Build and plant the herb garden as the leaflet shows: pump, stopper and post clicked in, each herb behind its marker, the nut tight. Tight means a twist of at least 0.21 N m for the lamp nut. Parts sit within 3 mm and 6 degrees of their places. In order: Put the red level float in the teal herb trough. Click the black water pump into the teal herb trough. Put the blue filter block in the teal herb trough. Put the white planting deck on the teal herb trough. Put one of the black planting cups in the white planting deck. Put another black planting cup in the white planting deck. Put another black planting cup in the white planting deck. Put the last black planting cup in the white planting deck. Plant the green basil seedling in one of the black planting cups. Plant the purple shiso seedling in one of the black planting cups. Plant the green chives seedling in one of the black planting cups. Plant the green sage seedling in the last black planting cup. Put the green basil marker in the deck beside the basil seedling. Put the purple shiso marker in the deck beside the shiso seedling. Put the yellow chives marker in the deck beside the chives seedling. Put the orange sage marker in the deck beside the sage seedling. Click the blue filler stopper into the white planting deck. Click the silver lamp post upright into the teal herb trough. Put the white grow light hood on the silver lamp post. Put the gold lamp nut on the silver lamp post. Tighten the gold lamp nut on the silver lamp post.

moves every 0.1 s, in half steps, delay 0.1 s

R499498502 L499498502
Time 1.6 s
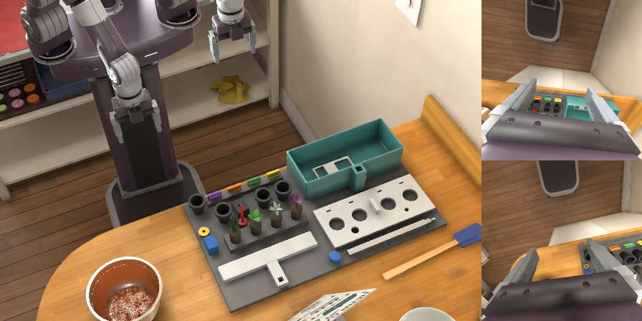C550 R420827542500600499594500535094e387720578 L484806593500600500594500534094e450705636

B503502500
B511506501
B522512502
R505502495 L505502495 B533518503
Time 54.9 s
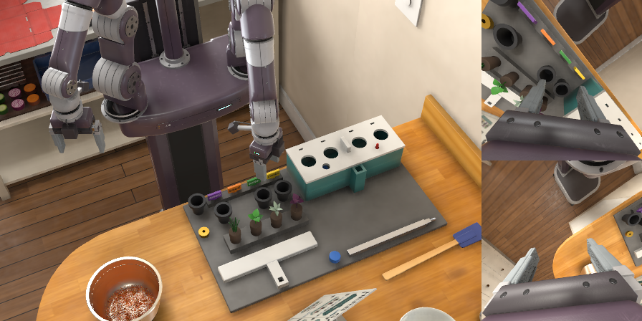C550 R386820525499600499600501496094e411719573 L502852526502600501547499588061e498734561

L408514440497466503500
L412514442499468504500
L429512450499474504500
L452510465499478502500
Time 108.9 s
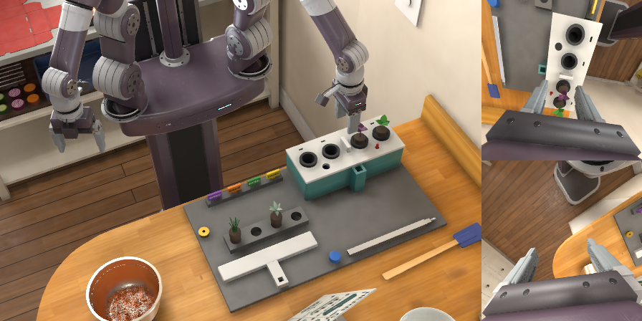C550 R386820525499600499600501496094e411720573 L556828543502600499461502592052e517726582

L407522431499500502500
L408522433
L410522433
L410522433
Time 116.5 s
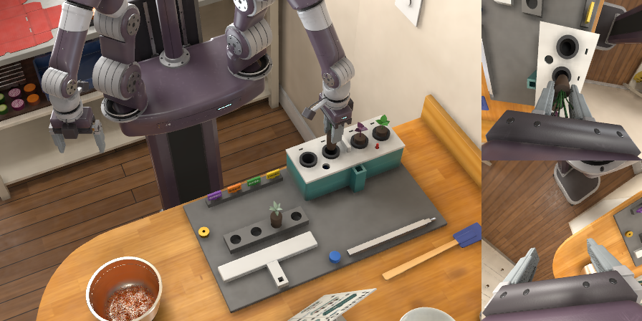C550 R386820525499600499600501496094e411720573 L550840545501600499461501592030e519729578

L500534500
L500548500
L500548500
L498538501
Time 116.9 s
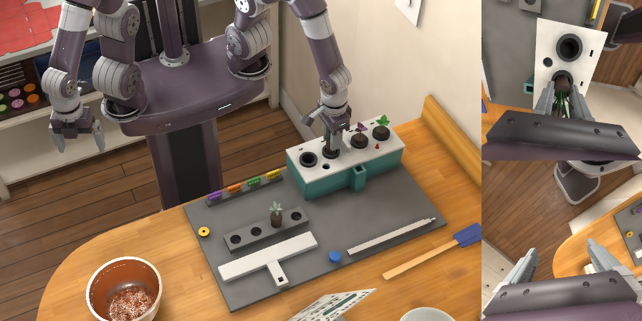C550 R386820525499600499600501496094e411720573 L550849545502600497461503592030e522732575

L498524501
L499512502
hold
hold
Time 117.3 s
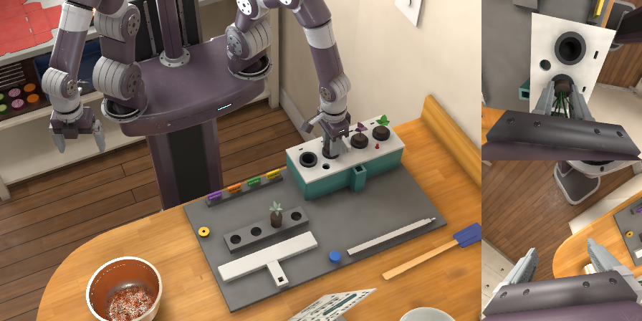C550 R386820525499600499600501496094e411720573 L550854545502600497461504592030e525735572

hold
L500500500500500500516
hold
hold
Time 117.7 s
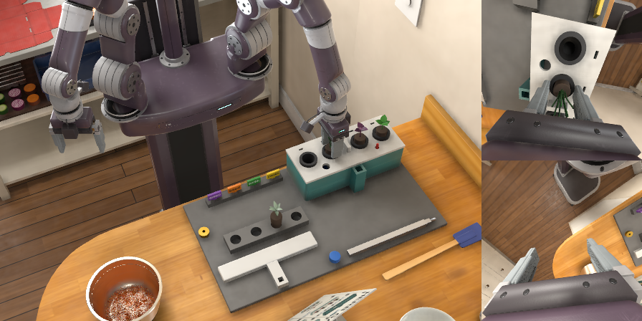C550 R386820525499600499600501496094e411720573 L550854545502600497461504592046e525735572

hold
L498482501
L498454501
L496424501
L493402498
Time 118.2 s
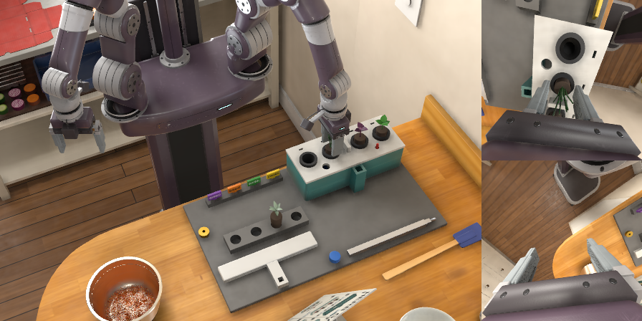C550 R386820525499600499600501496094e411720573 L550849545502600497461504592046e523733575

L486408493500500500506
L476432486
L460470475502500501500
L446506460
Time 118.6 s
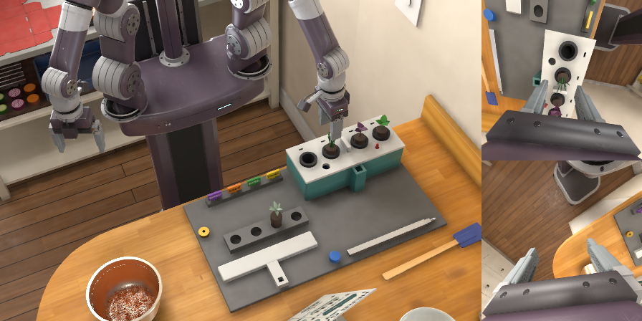C550 R385820525499600499600501496094e411720573 L547832544503600496461505592052e513725583

L432530447
L425538437501500504500
L423538429
L426538422501500502500
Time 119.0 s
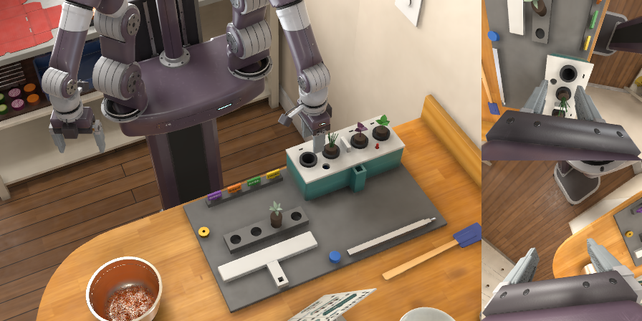C550 R386820525499600499600501496094e411720573 L533836533502600498461503592052e510727576

L431538419
L438538413
L444536411499500502500
L447534410
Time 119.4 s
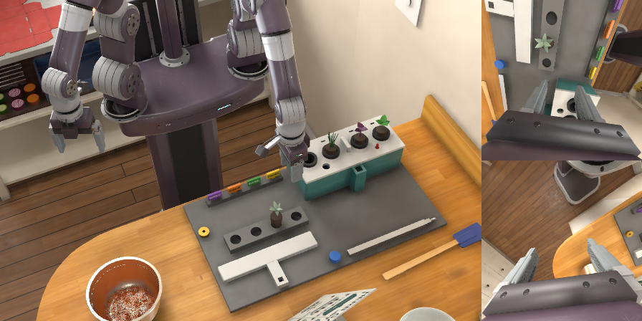C550 R386820525499600499600501496094e411720573 L519844516502600500461501592052e506734561

L457534424499500502500
L473534451
L486528477
L494514493
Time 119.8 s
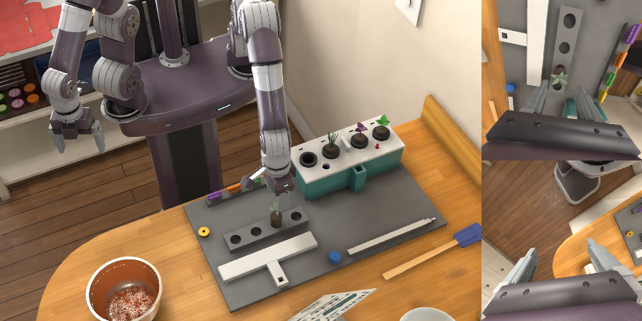C550 R385820524499600499600501496094e411720573 L510852500501600500461500592052e503744548

hold
L501498502
hold
L501514502
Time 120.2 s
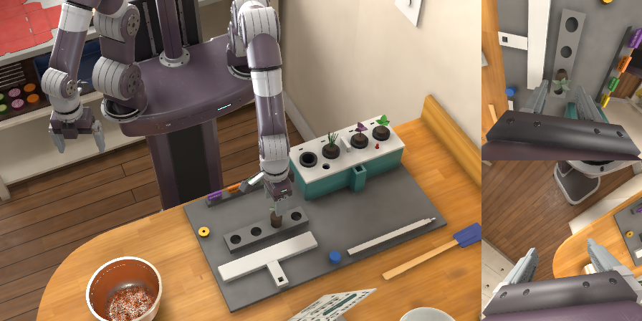C550 R386820525499600499600501496094e411720573 L509853499501600500461501592052e503745547

L501544504501502502500
L503562503
L502560501500500500500
L501546502
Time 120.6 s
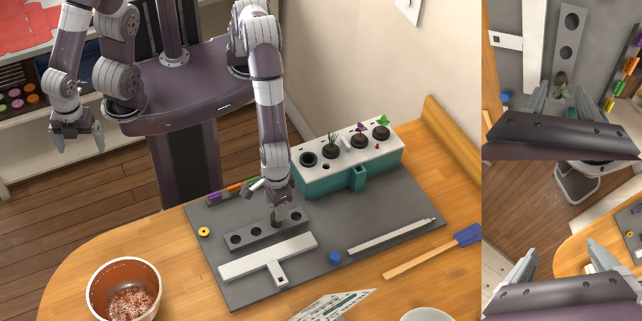C550 R385820525499600499600501496094e411720573 L509861500500600500462500592052e504750543

L499524502
L499508502
hold
L501498502
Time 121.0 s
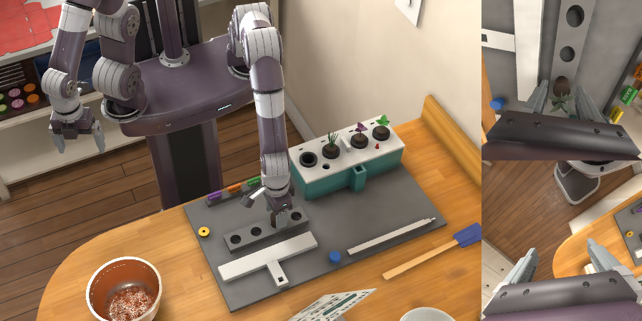C550 R386820524499600499600501496094e411720573 L509868499500600500461500592052e504754541

L501498502500500500497
hold
L501498502500500500497
hold
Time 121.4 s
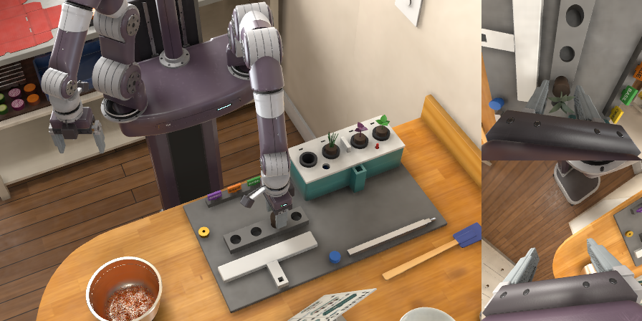C550 R386820525499600499600501496094e411720573 L509868500500600500461500592049e504754541

L501498502500500500497
hold
L501498502500500500497
hold
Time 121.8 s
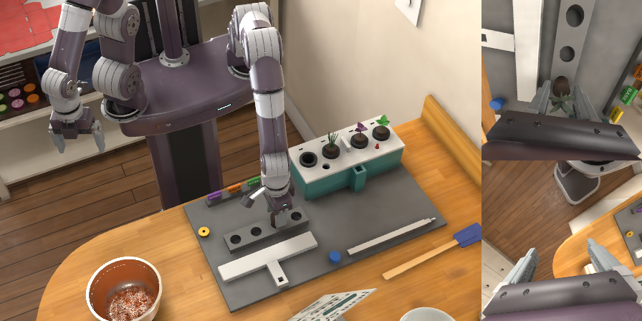C550 R386820525499600499600501496094e411720573 L509868500500600500461500592043e504754541

L501498502500500500497
hold
L501494502
L501470502
L504444507
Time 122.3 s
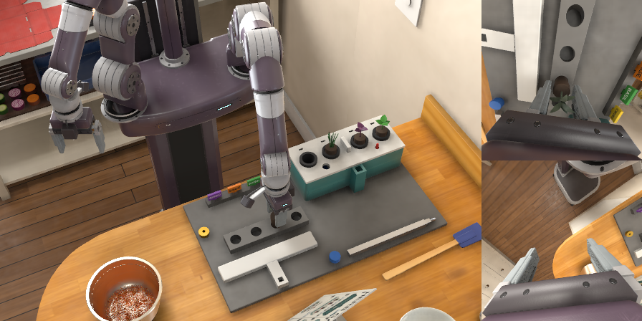C550 R386820524499600499600501496094e411720573 L509868499500600501461500592041e504754541

L515426527
L527422549
L539430568
L546442581
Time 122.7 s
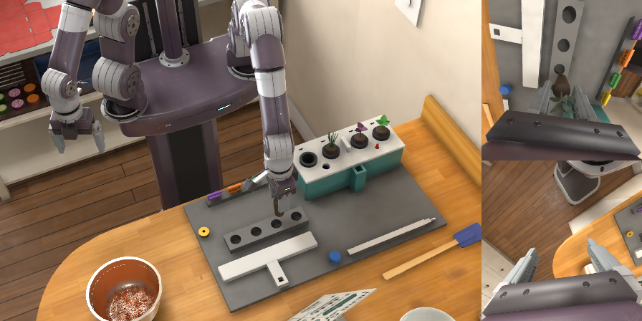C550 R385820524499600499600501496094e411720573 L512854504500600500461500592041e505743550

L550450586
L552456588
L553460590
L553464590
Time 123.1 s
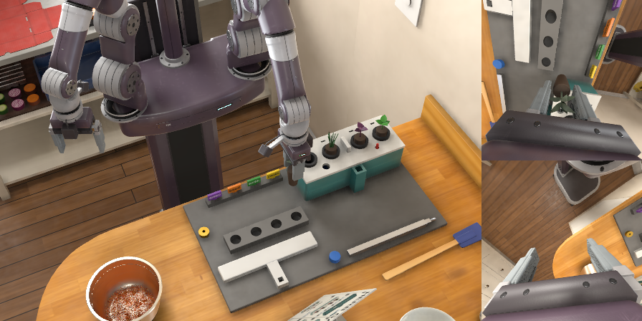C550 R386820525499600499600501496094e411720573 L523843521500600499461501592041e508732565

L545472577
L532486560
L519506532
L507520513
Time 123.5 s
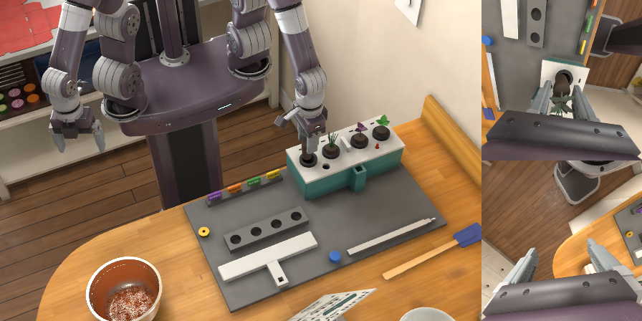C550 R386820525499600499600501496094e411720573 L532837537500600499462501592041e510727577

L501516502
hold
L501500502
hold
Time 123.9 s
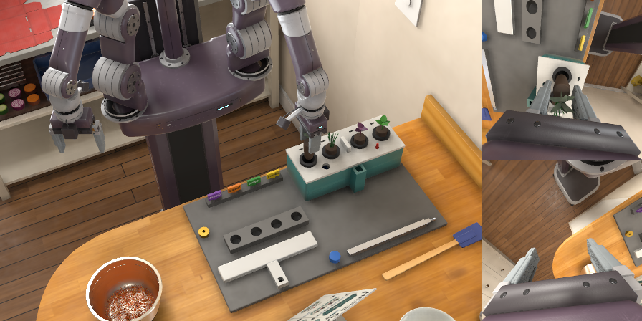C550 R386820525499600499600501496094e411720573 L533840538500600500461500592041e511728576

hold
hold
L498520501
L499542502
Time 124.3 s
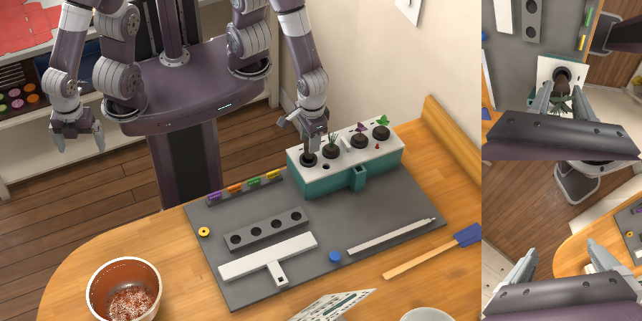C550 R386820525499600499600501496094e411720573 L533840539500600500461500592041e511728576

L501554502
L500554500
L500540500
L500522500
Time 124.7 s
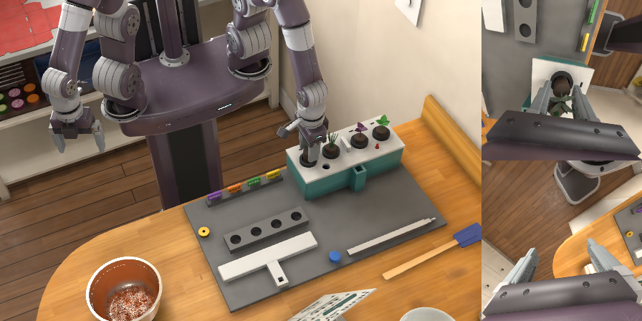C550 R386820525499600499600501496094e411720573 L533851539500600501461499592041e515733569

hold
L499500502
hold
hold
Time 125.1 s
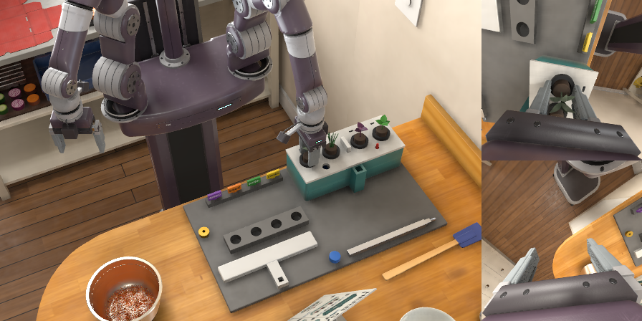C550 R386820525499600499600501496094e411720573 L533854539500600501461500592041e516735567

L500498500500500500510
hold
hold
hold
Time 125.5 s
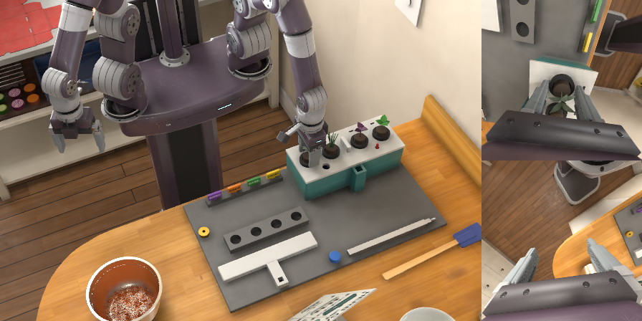C550 R386820525499600499600501496094e411720573 L533854539500600501461500592051e516735567

L501494502
L501472502
L498444501
L496420501
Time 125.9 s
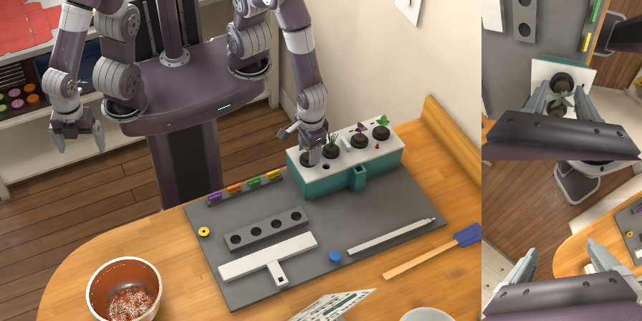C550 R386820525499600499600501496094e411720573 L534850539500600500461500592051e516734569

L490410501500500500470
L475426500
L460456498
L445500494
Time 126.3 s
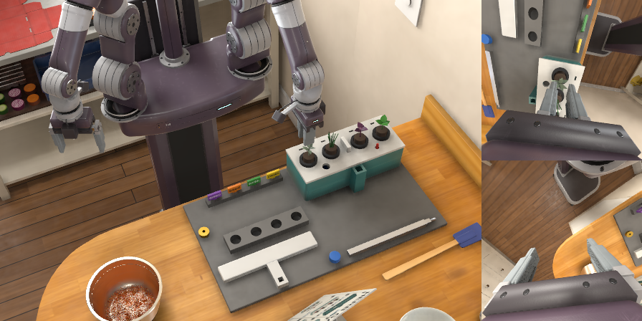C550 R386820525499600499600501496094e411720573 L530833538501600500461501592021e508726580

L431536491
L425560491
L423570491500498500500
L422572494
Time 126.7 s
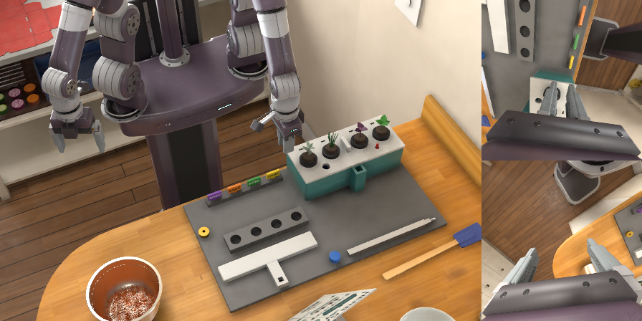C550 R386820525499600499600501496094e411720573 L515842537501600501461500592021e504727576

Re500502500 L424572493e476532434
L428570494
L436566494
L456554497
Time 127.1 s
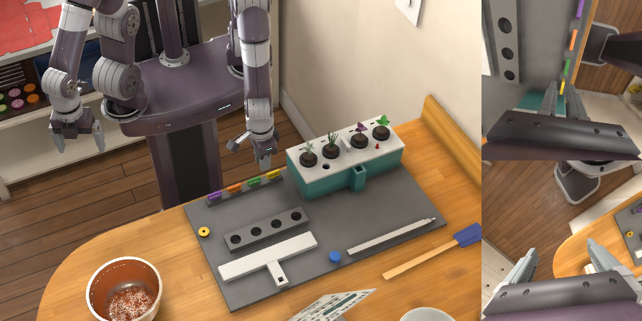C550 R385820525499600499600501496094e411720573 L500857535502600501461500592021e498734563

L473540501
L488522503
hold
hold
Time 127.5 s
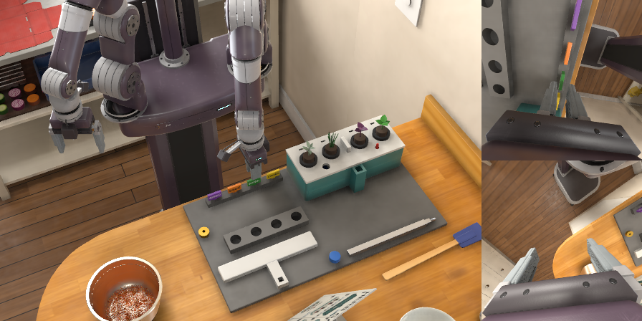C550 R385820525499600499600501496094e411720573 L495864535502600501461500592021e495740556

L500500500
L500504500
L500522500499500502500
L500538500
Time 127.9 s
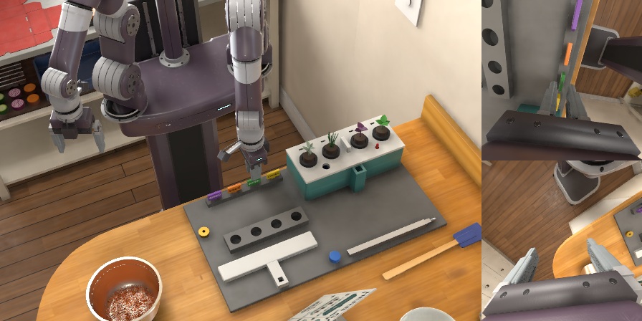C550 R385820525499600499600501496094e411720573 L495865534501600500461500592021e495741555

L500542500
L500534500
L501520502
L501508502
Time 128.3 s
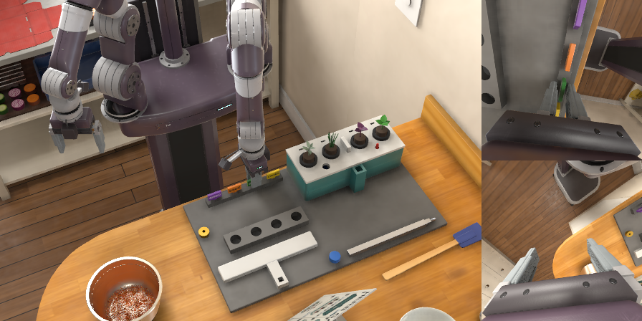C550 R385820525499600499600501496094e411720573 L495874534500600500460500592021e495747549

hold
hold
L501498502498500501479
hold
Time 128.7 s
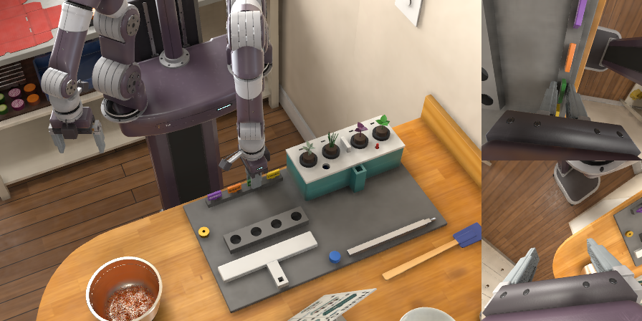C550 R385820525499600499600501496094e411720573 L495874534500600500460500592021e495748549

hold
hold
L501496502
L501472502
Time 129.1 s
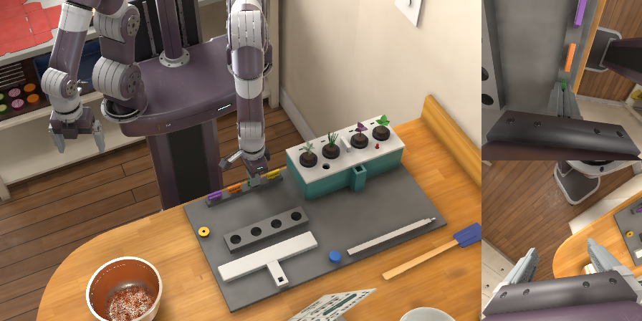C550 R385820525499600499600501496094e411720573 L495874534500600499460501592005e495748549

L501444502
L508420506
L516408514
L532416527
